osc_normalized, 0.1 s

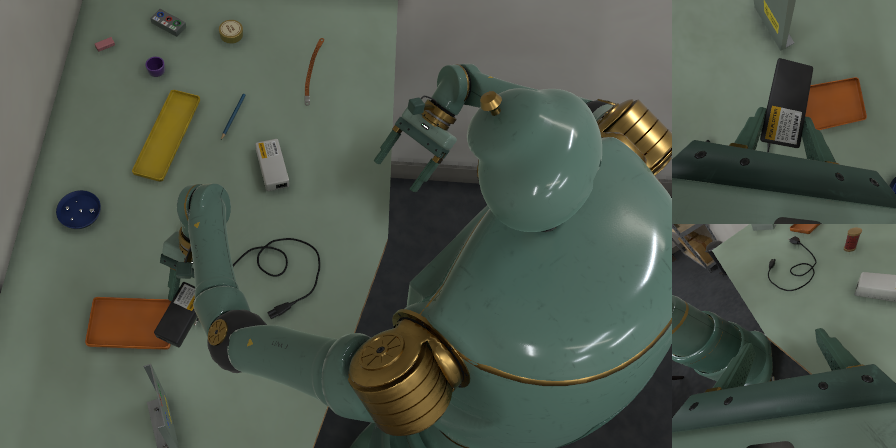R 405 -221 101, -1 80 -61, 100 1 -1, 85. L 492 256 104, -15 45 -88, 95 32 1, 50. Base. Camera -127 556 1551, 32 -36 -87, -72 -69 2

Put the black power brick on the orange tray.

[0.000, 0.000, 0.000, 0.000, 0.000, 0.000, -0.54, 0.024, 0.019, -0.003, 0.006, 0.007, -0.106, 0.28, 0.000, 0.000, 0.000]
